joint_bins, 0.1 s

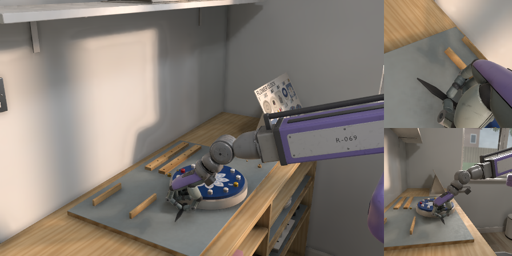R joints -13 73 27 3 -36 -4, 625 157 43, 0 0 -100, 96 27 0, 0, tips 18 38 104, 19 57 103, 7 33 75, -8 29 67, -17 31 59. Torso joints 692. Base. Camera 69 958 650, 52 -79 -34, -83 -55 1

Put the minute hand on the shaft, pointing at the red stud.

128 134 126 105 119 167 1 128 128 128 128 127 128 128 128 127 128 128 127 128 128 128 128 128 128 128
